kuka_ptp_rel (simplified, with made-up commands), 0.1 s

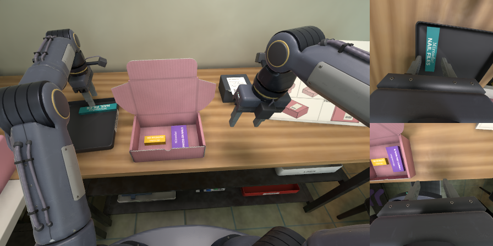R joints -25 -3 -5 101 -17 80 21, 368 -186 172, 14 9 -99, 2 -100 -9, 60. L joints -5 46 -25 44 -1 88 -96, 611 332 71, 0 0 -100, -99 -13 0, 52. Torso joints 329. Base. Camera 50 -4 540, 66 -4 -75, -5 -100 0

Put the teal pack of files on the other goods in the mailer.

L: PTP_REL {A1 0.16, A2 0.21, A3 0.16, A4 1.75, A5 -0.05, A6 -1.99, A7 0.06}
L: GRIP(50.0)
